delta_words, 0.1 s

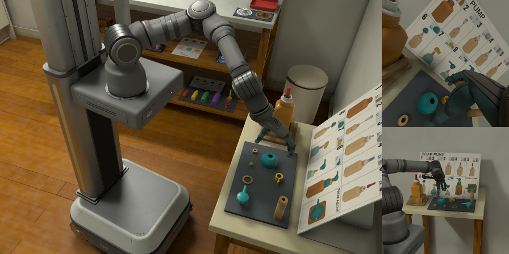R 260 732 721, -1 100 0, 89 1 -46, 81, tips 13 -10 103, 20 89 104, 5 89 105. Base. Camera 812, 2 68 74, 100 -3 0

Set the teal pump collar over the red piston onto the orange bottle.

R left 1 down 16 close 8t500507501i500492501m500491500 B500500500
